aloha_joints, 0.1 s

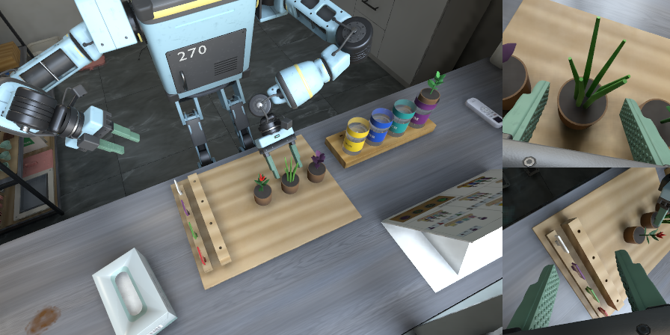R joints 47 75 -10 121 115 -89 54, 367 -313 283, 0 58 -81, 25 79 56, 56. L joints 102 22 -115 115 23 -85 -65, 502 81 90, 74 5 -67, 8 -100 1, 70. Torso joints 454. Base. Camera 960 -186 841, -56 18 -81, 40 91 -7
[1.783, 0.388, -2.008, 2.006, 0.396, -1.476, -1.140, 0.64, 0.813, 1.311, -0.168, 2.108, 2.010, -1.555, 0.950, 0.51, 0.454, 0.000, 0.000, 0.000]

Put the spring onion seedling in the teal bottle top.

[1.745, 0.377, -2.026, 1.930, 0.360, -1.421, -1.141, 0.61, 0.813, 1.311, -0.168, 2.108, 2.010, -1.555, 0.950, 0.51, 0.454, 0.000, 0.000, 0.000]
